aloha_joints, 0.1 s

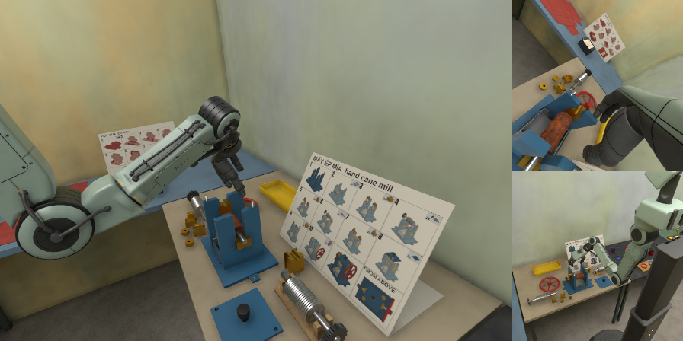R joints 0 7 110 34 -93 -80, 555 113 227, 31 -5 -95, 13 99 -1, 59, tips 19 17 149, 30 94 150, 8 95 150, -13 48 79. Torso joints 821. Base. Camera 261 -510 553, 47 79 -38, 83 -54 -10
[0.001, 0.115, 1.913, 0.593, -1.620, -1.392, 0.51, 0.019, 0.017, 0.149, 0.030, 0.094, 0.150, 0.008, 0.095, 0.150, -0.013, 0.048, 0.079, 0.821, 0.000, 0.000, 0.000]

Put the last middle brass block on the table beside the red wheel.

[-0.114, 0.062, 1.913, 0.554, -1.516, -1.333, 0.51, 0.019, 0.016, 0.149, 0.030, 0.095, 0.150, 0.008, 0.095, 0.150, -0.013, 0.049, 0.080, 0.821, 0.000, 0.000, 0.000]
